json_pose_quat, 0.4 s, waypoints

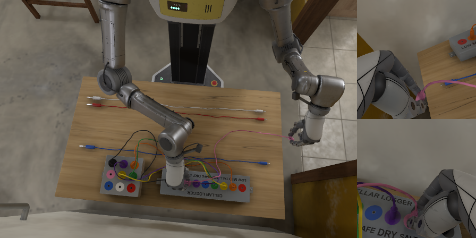R 681 45 66, 6 33 -94, 99 -17 0, 0, tips 17 41 134, 17 62 135, 7 49 68, -11 47 60. L 484 427 135, 3 -17 -98, -98 -17 0, 3, tips 16 -37 134, 17 -64 135, 7 -48 70, -11 -46 62. Base. Camera 748 27 1045, -31 -4 -95, -10 99 -1
{"right": {"position": [0.681, 0.045, 0.066], "rotation": [0.107, -0.753, -0.636, -0.130], "gripper": 0.000, "thumb": [0.017, 0.041, 0.134], "index": [0.017, 0.062, 0.135], "middle": [0.007, 0.049, 0.068], "ring": [-0.011, 0.047, 0.060]}, "left": {"position": [0.484, 0.427, 0.135], "rotation": [0.055, 0.763, -0.640, 0.068], "gripper": 0.003, "thumb": [0.016, -0.037, 0.134], "index": [0.017, -0.064, 0.135], "middle": [0.007, -0.048, 0.070], "ring": [-0.011, -0.046, 0.062]}, "base": [0.000, 0.000, 0.000]}

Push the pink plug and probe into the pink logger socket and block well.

{"right": {"position": [0.683, 0.045, 0.068], "rotation": [0.107, -0.754, -0.635, -0.128], "thumb": [0.019, 0.061, 0.125], "index": [0.021, 0.042, 0.126], "middle": [0.007, 0.048, 0.068]}, "left": {"gripper": 0.000, "thumb": [0.017, -0.043, 0.133], "index": [0.017, -0.059, 0.134]}}
